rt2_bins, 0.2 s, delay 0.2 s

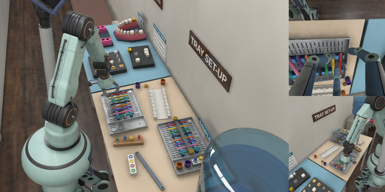R 183 335 55, 6 14 -99, 39 91 15, 48, tips 0 -14 147, 36 20 146, -35 20 147. Base. Camera 212 -934 1168, 10 73 -67, 99 -16 -2

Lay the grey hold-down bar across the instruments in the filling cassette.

0 128 128 122 128 130 128 169 128 128 128 128 128 128 128 128 128 128 128 128
